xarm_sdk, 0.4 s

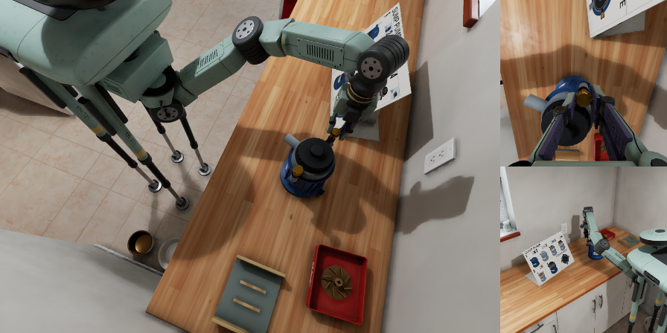R 783 104 222, 0 1 -100, 99 17 0, 25. Base. Camera 725 -351 798, -17 37 -91, 89 46 2
arm.set_servo_cartesian([782.9, 103.8, 221.9, 179.8, -0.4, 99.9])
arm.set_gripper_position(180)
base.move(0.0, 0.0, 0.0)

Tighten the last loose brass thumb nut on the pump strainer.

arm.set_servo_cartesian([782.0, 103.5, 220.8, 180.0, -0.3, 44.8])
arm.set_gripper_position(141)
base.move(0.1, -0.1, 0.0)
